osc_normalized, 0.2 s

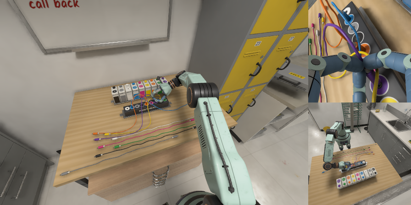R 633 3 96, 0 87 -50, 34 -47 -82, 2, tips 0 -3 133, 11 8 133, -10 5 132. Base. Camera 49 184 647, 68 -23 -70, -32 -95 0

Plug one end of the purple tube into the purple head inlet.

[-0.001, -0.004, -0.034, 0.000, 0.000, 0.000, 1.00, 0.000, 0.000, 0.000, 0.000, 0.000, 0.000, 0.000, 0.000, 0.000, 0.000, 0.000, 0.000]
